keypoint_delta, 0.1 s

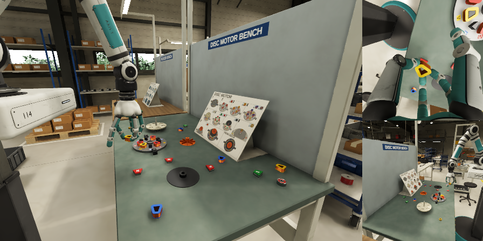R -214 246 614, -4 100 -5, 98 3 -17, 31, tips 0 -23 146, 89 -29 145, 13 20 146, -13 19 146, -88 -29 145. Base. Camera 389, 0 28 96, 100 1 0

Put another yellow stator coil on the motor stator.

R496496508514501498485501505t500511494i500500500m494490495r507490495l500500500 B500500500
